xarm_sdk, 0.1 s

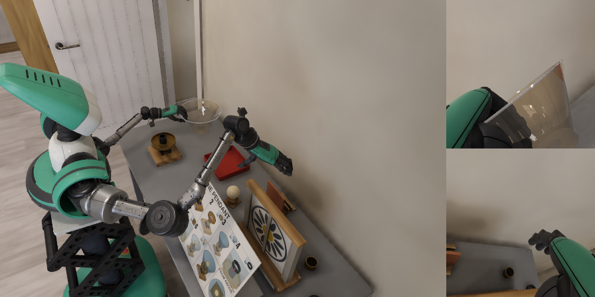R 580 -394 403, 0 2 -100, 86 -51 -1, 96, tips 15 -33 110, 21 125 111, 4 126 112, -13 127 108, -29 119 90. L 603 394 80, 69 -19 -70, -68 20 -71, 0, tips 16 -41 123, 21 -55 125, 4 -54 125, -13 -58 121, -28 -75 109. Base. Camera 102 -967 1141, 36 65 -66, 88 -47 2
right.set_servo_cartesian([580.4, -393.9, 402.7, -179.6, -0.8, 59.1])
right.set_gripper_position(850)
right.move_thumb(15.2, -32.6, 110.4)
right.move_index(20.8, 125.0, 111.5)
right.move_middle(3.8, 126.1, 112.2)
right.move_ring(-12.7, 126.7, 108.2)
right.move_little(-28.8, 119.1, 90.2)
left.set_servo_cartesian([602.5, 394.2, 80.4, -134.7, 0.5, -105.7])
left.set_gripper_position(0)
left.move_thumb(15.5, -40.6, 123.4)
left.move_index(20.5, -54.5, 124.7)
left.move_middle(4.0, -53.9, 125.2)
left.move_ring(-12.6, -58.0, 121.4)
left.move_little(-27.9, -75.5, 109.3)
base.move(0.0, 0.0, 0.0)

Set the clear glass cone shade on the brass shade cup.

right.set_servo_cartesian([580.1, -393.7, 402.9, -179.6, -0.8, 59.1])
right.move_thumb(14.5, -32.8, 109.8)
right.move_index(20.7, 125.0, 111.5)
right.move_middle(3.9, 126.7, 112.2)
right.move_ring(-12.6, 126.8, 108.7)
right.move_little(-29.3, 121.3, 86.9)
left.set_servo_cartesian([599.6, 395.9, 93.0, -134.7, 0.5, -107.2])
left.move_thumb(17.4, -61.9, 113.7)
left.move_index(20.0, -43.9, 120.4)
left.move_middle(4.9, -46.6, 121.5)
left.move_ring(-11.8, -54.1, 120.4)
left.move_little(-27.8, -73.6, 109.0)
base.move(0.0, 0.1, 0.0)
